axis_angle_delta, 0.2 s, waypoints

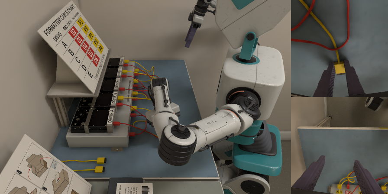R 378 -320 212, 25 7 -97, -26 97 0, 70. L 289 284 16, -21 16 -97, -62 -79 0, 23. Base. Camera 118 886 722, 32 -74 -60, -92 -39 -1

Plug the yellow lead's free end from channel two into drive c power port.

right position: 0.0 0.0 0.0
left position: 1.6 -1.3 1.8; rotation: 0.57 0.68 -0.46 0.1; gripper: 0.0
